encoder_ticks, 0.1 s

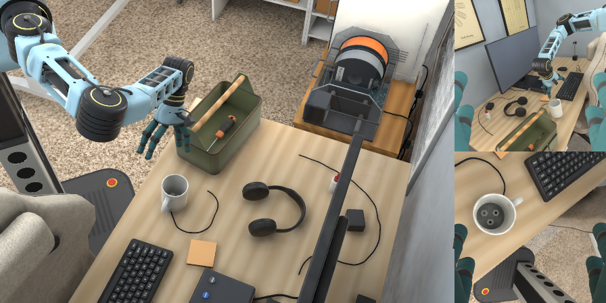R joints 79 74 -104 117 -104 100 27, 306 -380 241, -37 -37 -86, -86 -22 46, 112, tips 19 -66 131, 19 66 131, -19 66 131, -19 -66 131. L joints 53 28 -16 80 -56 92 -155, 501 118 580, -20 -98 -7, -96 21 -18, 112, tips 19 66 131, 19 -66 131, -19 -66 131, -19 66 131. Torso joints 860. Camera 156 -1197 1298, 23 56 -80, 93 -38 0
2943,2894,863,3378,862,3186,2361,112,19,-66,131,19,66,131,-19,66,131,-19,-66,131,2648,2363,1862,2955,1407,3100,280,112,19,66,131,19,-66,131,-19,-66,131,-19,66,131,860

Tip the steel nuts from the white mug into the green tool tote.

2944,2797,758,3403,722,3209,2640,112,19,-66,131,19,66,131,-19,66,131,-19,-66,131,2650,2363,1862,2955,1408,3100,282,112,19,66,131,19,-66,131,-19,-66,131,-19,66,131,859
